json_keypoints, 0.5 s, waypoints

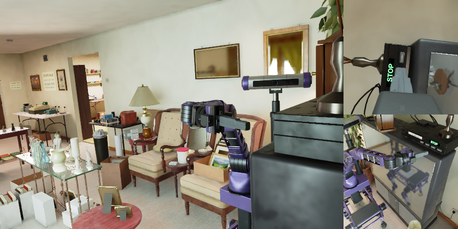R 611 406 1440, 22 98 -4, 1 -4 -100, 0. Camera 1203 785 1593, -66 -73 -16, -73 68 -8
{"arm": {"points": [584.8, 288.4, 1443.9, 610.7, 405.9, 1449.6, 610.9, 405.1, 1429.6]}}

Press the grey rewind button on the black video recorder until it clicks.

{"arm": {"points": [597.5, 343.4, 1432.7, 625.2, 458.4, 1455.1, 625.9, 460.4, 1434.8]}}
